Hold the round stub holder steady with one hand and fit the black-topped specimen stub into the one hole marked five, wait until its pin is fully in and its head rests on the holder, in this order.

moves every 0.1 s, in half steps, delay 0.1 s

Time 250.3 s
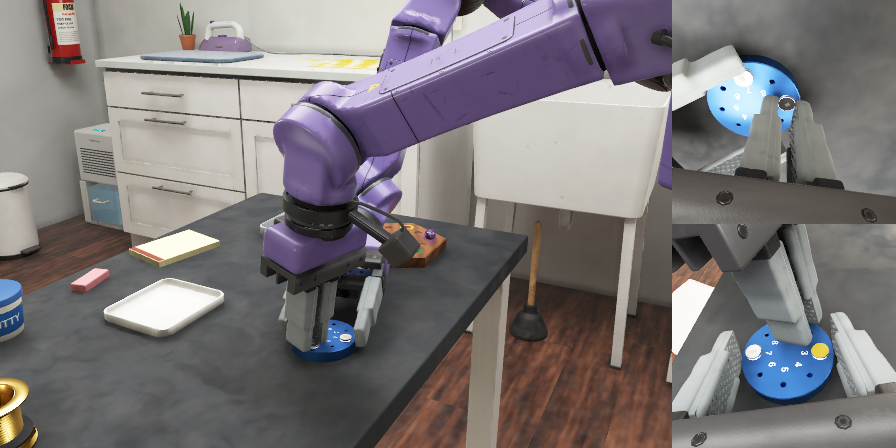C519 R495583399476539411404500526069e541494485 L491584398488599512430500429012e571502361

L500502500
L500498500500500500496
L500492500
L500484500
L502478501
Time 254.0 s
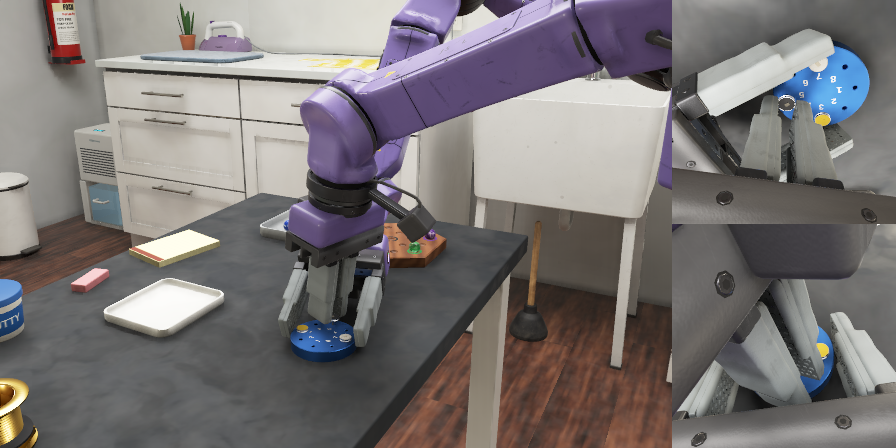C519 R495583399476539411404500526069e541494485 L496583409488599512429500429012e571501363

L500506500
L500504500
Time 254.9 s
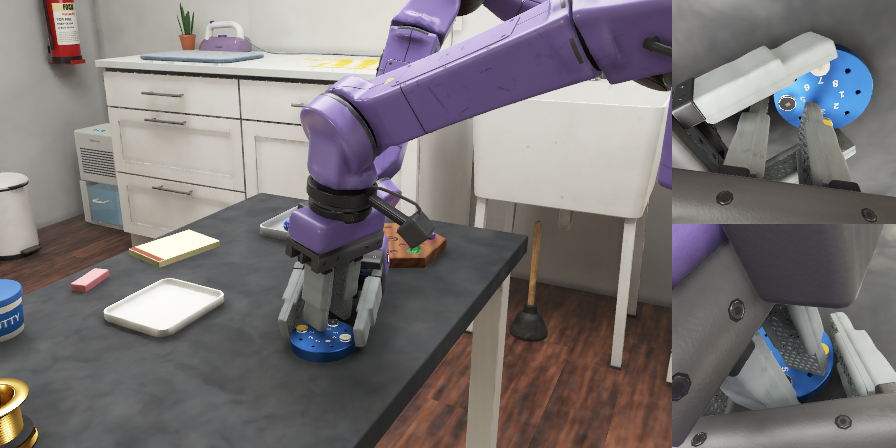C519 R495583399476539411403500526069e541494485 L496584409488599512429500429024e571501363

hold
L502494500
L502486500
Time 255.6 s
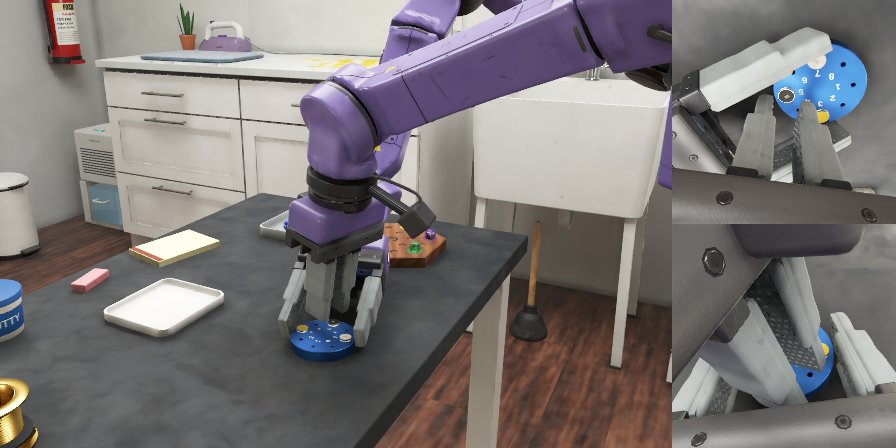C519 R495583399476539411403500526069e541494485 L496579409488599512429500429019e572498362

L498474490
L499488496500500500500
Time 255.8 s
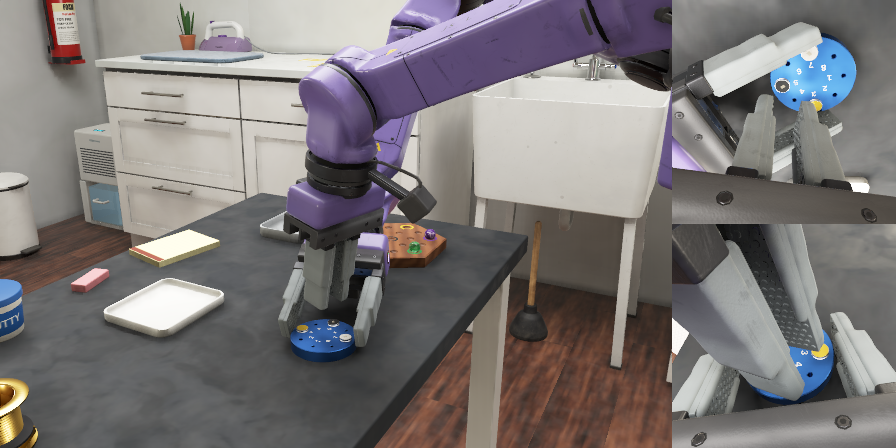C519 R495583399476539411404500526069e541494485 L496576407488599512429500429019e572497361

hold
hold
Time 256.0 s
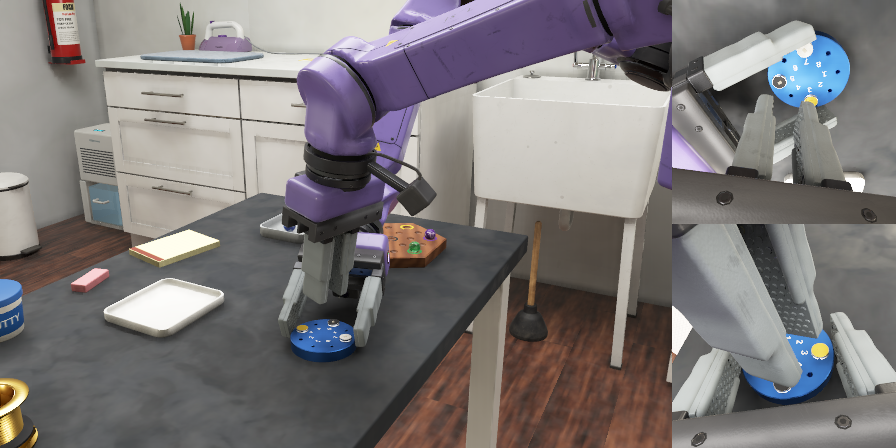C519 R495583399476539411404500526069e541494485 L496575407488599512429500429019e572496361

hold
R500500500500500500525
hold
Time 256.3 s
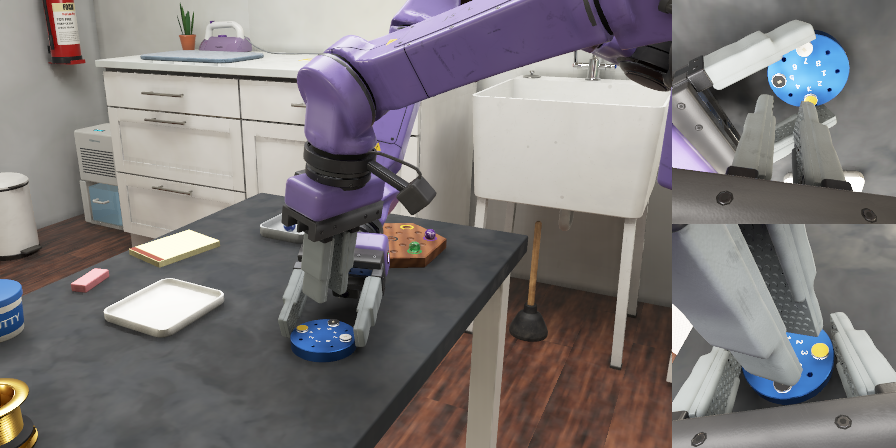C519 R495583399476539411404500526069e541494485 L496575407488599512429500429019e572496361

hold
hold
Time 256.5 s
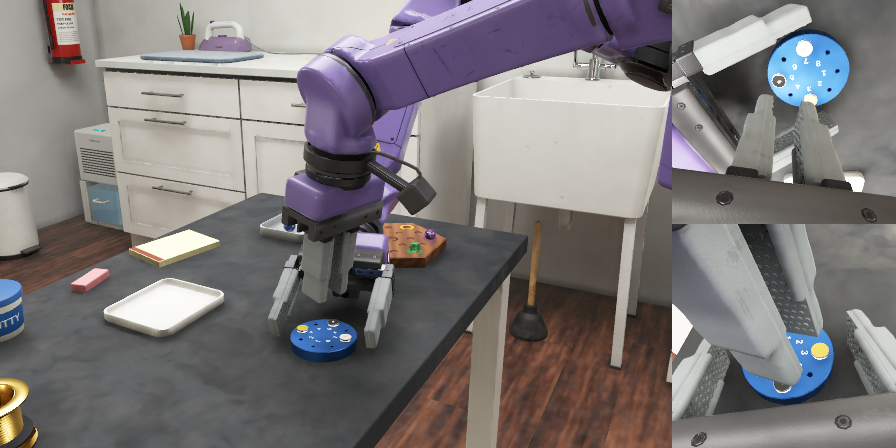C519 R495583399476539411404500526094e541494485 L496575407488599512429500429019e572496361

R503494505 L501494498
R505482513 L503486495
R508464527 L506468490
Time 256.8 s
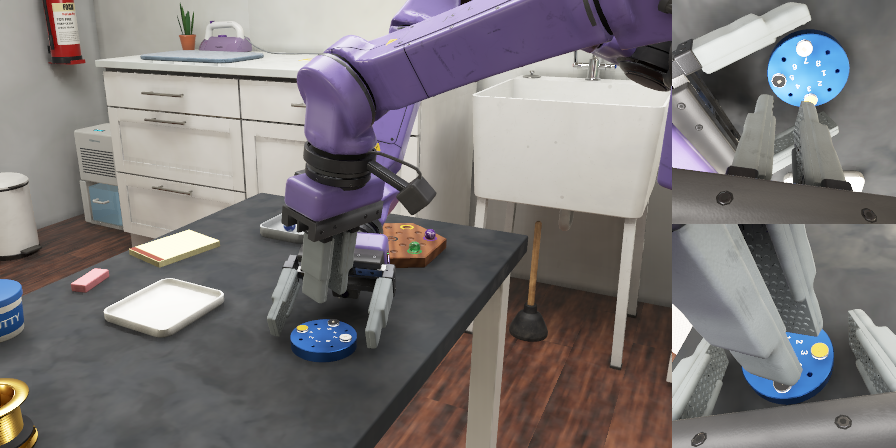C519 R495583400476539411404500526094e542493486 L496574407488599512429500429019e572496361

R510444543e530448532 L509448486
R515428556 L510432483
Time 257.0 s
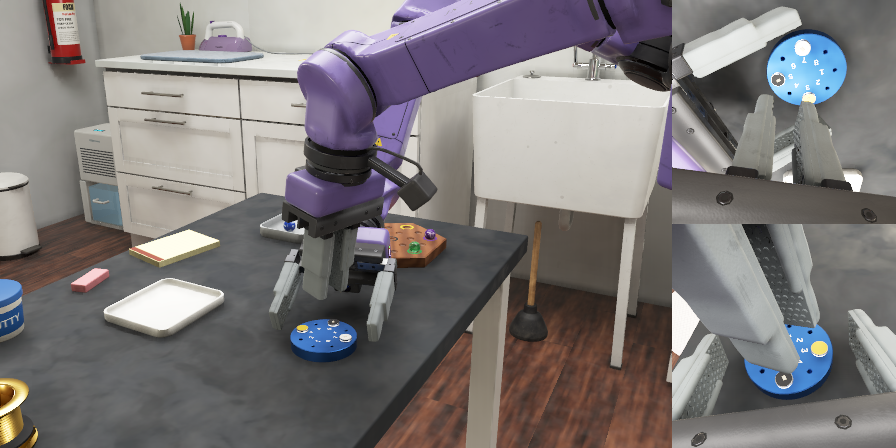C519 R496580402476539411404500526094e544490489 L496572406488599512429500429019e573493360

R517418562 L512424481
R515424556 L512430481
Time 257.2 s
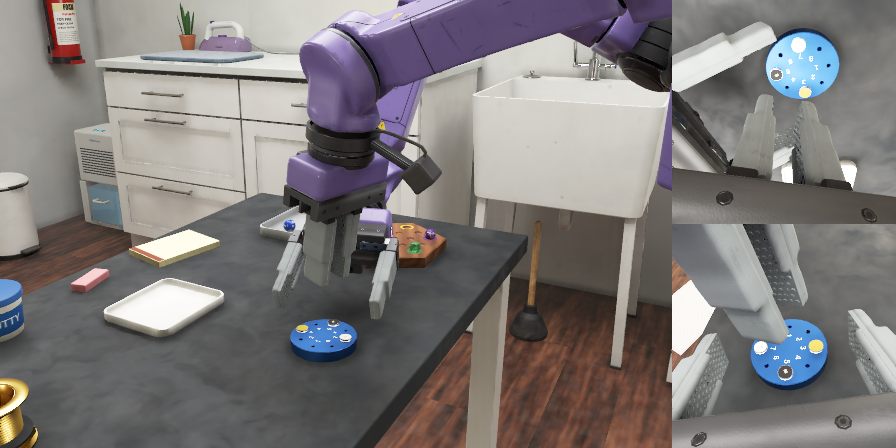C519 R497574407475539411404499526094e548484492 L497566405488599512429500429019e575489358

R512442542 L509446486
R508464527 L506466490
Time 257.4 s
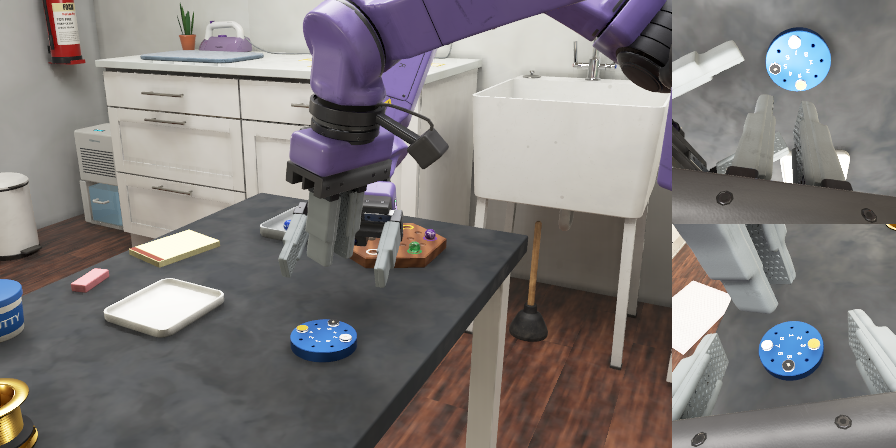C519 R498567411475539411404499527094e551480496 L498560403488599512429500429019e576486357

R503482514
L501494498
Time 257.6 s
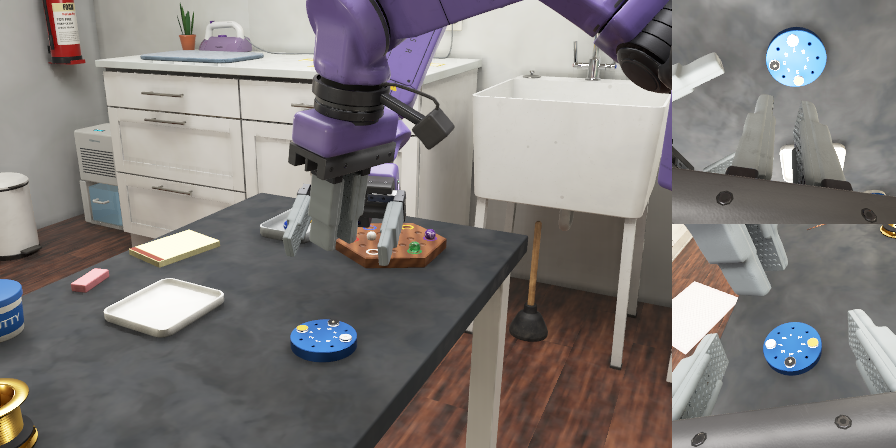C519 R499565413475539411404499526094e553479497 L498558403488598512429500429019e576486356

hold
L500498500
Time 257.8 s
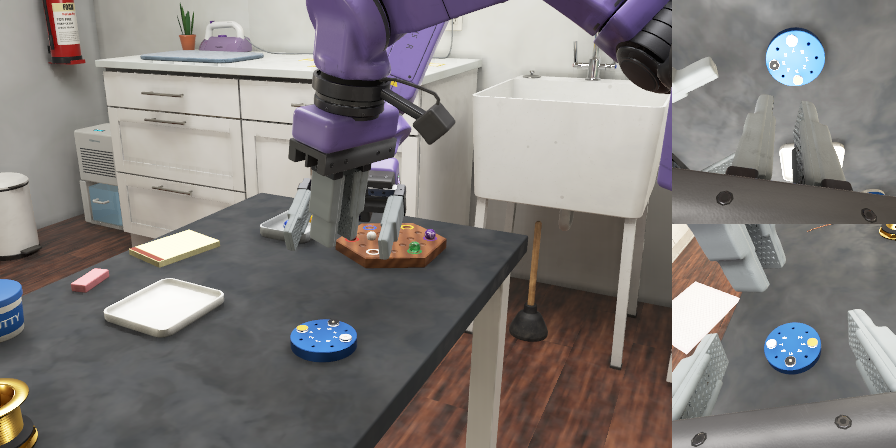C519 R499564414476539411404500526094e553478497 L498557402488599512429500429019e577485356

hold
hold
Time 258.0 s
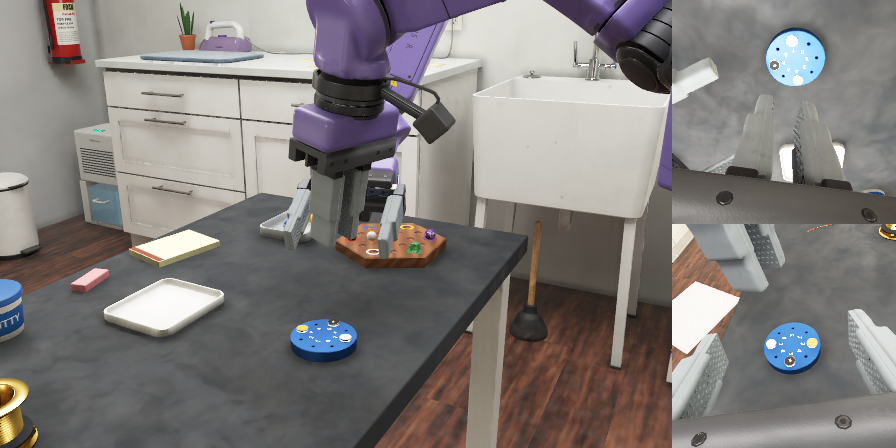C519 R499564414476539411404500526094e553478497 L498557402488599512429500429019e577485356

hold
hold
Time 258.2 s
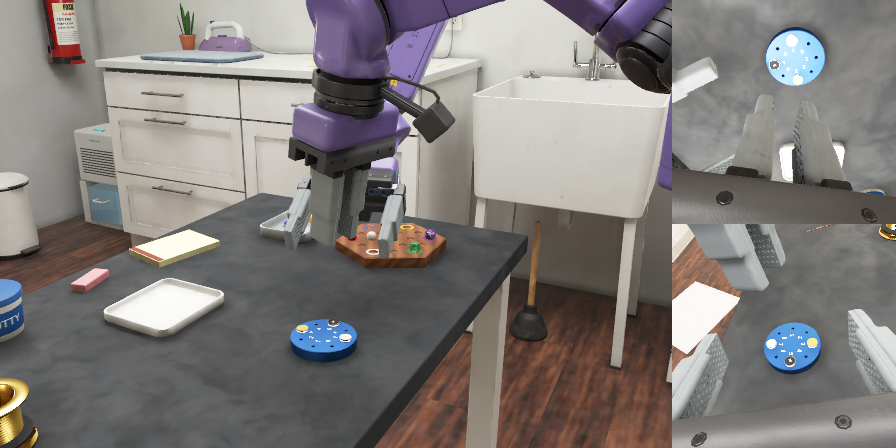C519 R499564414476539411404500526094e553478497 L498557402488599512429500429019e577485356

hold
hold
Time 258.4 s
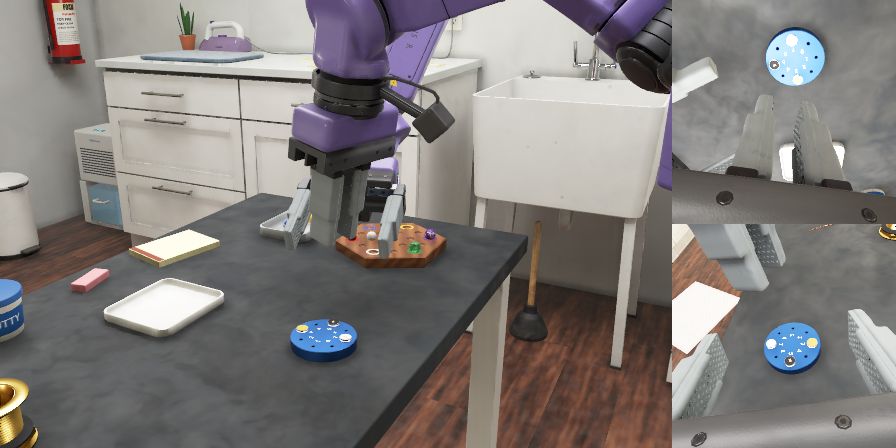C519 R499564414476539411404500526094e553478497 L498557402488599512429500429019e577485356

hold
hold
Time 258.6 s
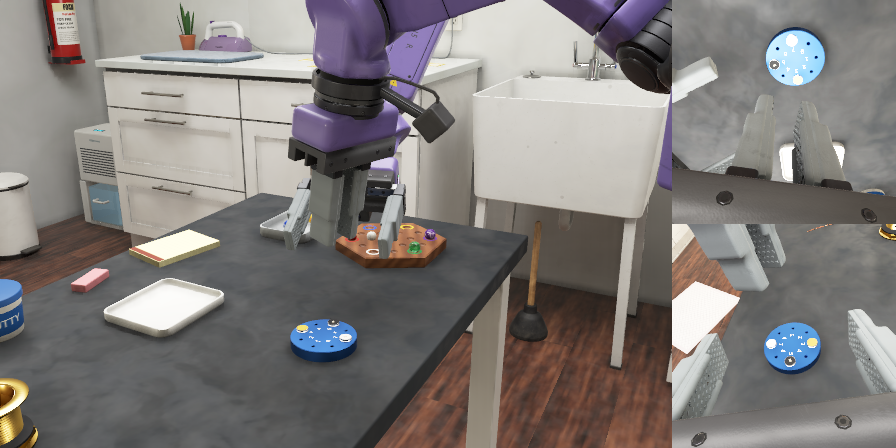C519 R499564414476539411404500526094e553478497 L498557403488599512429500429019e577485356

hold
hold
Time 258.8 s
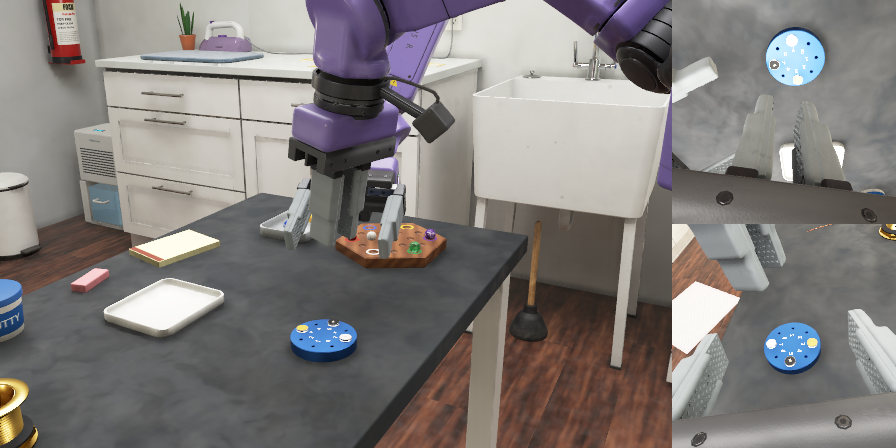C519 R499564414476539411404500526094e553478497 L498557402488599512429500429019e577485356

done
